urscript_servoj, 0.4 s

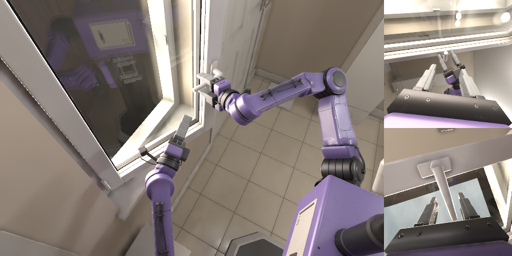R joints 135 53 69 115 14 102 146, 594 -271 1316, 88 -40 -25, -21 16 -97, 50. L joints 71 22 124 86 -34 -33 -158, 570 -107 1293, 14 -97 20, -31 15 94, 57. Torso joints 782. Camera 327 265 1901, 29 -49 -82, -87 -49 -1
servoj([2.3636, 0.9168, 1.2094, 2.0109, 0.2524, 1.7748, 2.5494]) # right
rq_move(120) # right
servoj([1.2475, 0.3823, 2.1608, 1.5064, -0.5937, -0.5727, -2.7551]) # left
rq_move(100) # left
set_torso([0.782])

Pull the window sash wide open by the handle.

servoj([2.4419, 0.9481, 1.2139, 2.1119, 0.2667, 1.8705, 2.5163]) # right
rq_move(103) # right
servoj([1.3056, 0.3273, 2.1119, 1.4555, -0.6143, -0.5360, -2.7184]) # left
